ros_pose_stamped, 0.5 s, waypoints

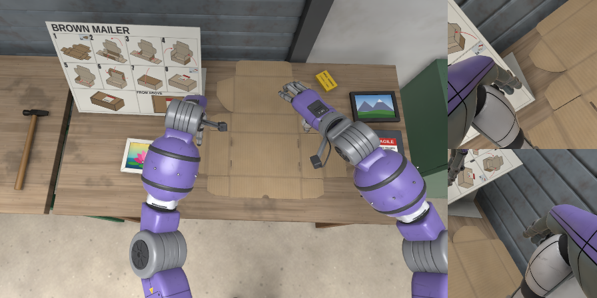R 718 -7 1054, 35 6 -93, 75 58 32, 96, tips 15 -12 123, 21 106 124, 4 106 125, -13 107 122. L 699 249 991, -16 0 -99, -99 0 16, 96, tips 15 12 123, 21 -106 124, 4 -106 125, -13 -107 122. Base. Camera 378 173 1784, 30 1 -95, 3 -100 0
right_pose: {position: {x: 0.7182, y: -0.0066, z: 1.0541}, orientation: {x: 0.448, y: 0.875, z: 0.107, w: 0.146}}
right_gripper: {position: 0.0960}
right_thumb: {thumb_x: 0.0150, thumb_y: -0.0121, thumb_z: 0.1230}
right_index: {index_x: 0.0211, index_y: 0.1058, index_z: 0.1242}
right_middle: {middle_x: 0.0040, middle_y: 0.1064, middle_z: 0.1253}
right_ring: {ring_x: -0.0125, ring_y: 0.1068, ring_z: 0.1216}
left_pose: {position: {x: 0.6988, y: 0.2493, z: 0.9914}, orientation: {x: 0.704, y: -0.706, z: -0.057, w: 0.056}}
left_gripper: {position: 0.0960}
left_thumb: {thumb_x: 0.0150, thumb_y: 0.0120, thumb_z: 0.1231}
left_index: {index_x: 0.0211, index_y: -0.1057, index_z: 0.1242}
left_middle: {middle_x: 0.0040, middle_y: -0.1062, middle_z: 0.1253}
left_ring: {ring_x: -0.0125, ring_y: -0.1069, ring_z: 0.1215}
base: {forward: 0.0000, left: 0.0000, turn_left: 0.000}

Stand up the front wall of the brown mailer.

right_pose: {position: {x: 0.7150, y: -0.1255, z: 1.0100}, orientation: {x: 0.653, y: 0.757, z: -0.025, w: -0.014}}
right_thumb: {thumb_x: 0.0149, thumb_y: -0.0120, thumb_z: 0.1231}
right_index: {index_x: 0.0211, index_y: 0.1056, index_z: 0.1243}
right_middle: {middle_x: 0.0039, middle_y: 0.1063, middle_z: 0.1253}
right_ring: {ring_x: -0.0126, ring_y: 0.1067, ring_z: 0.1216}
left_pose: {position: {x: 0.6989, y: 0.2493, z: 0.9917}, orientation: {x: 0.704, y: -0.706, z: -0.057, w: 0.056}}
base: {forward: 0.0006, left: -0.0005, turn_left: 0.000}
